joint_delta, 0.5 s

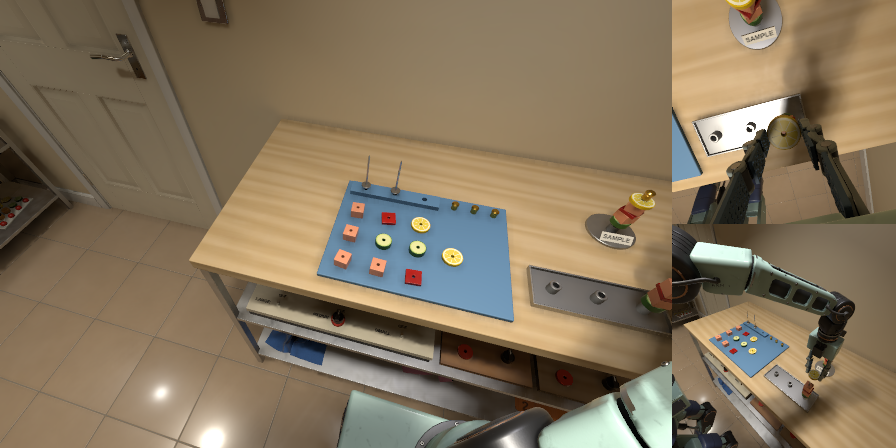R joints 54 41 21 73 -14 68 -34, 477 -387 176, 1 0 -100, 3 -100 0, 45. Torso joints 389. Base. Camera -7 157 659, 60 18 -78, 28 -96 0

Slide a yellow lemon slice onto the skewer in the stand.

R521479498557503464489498 B500500500
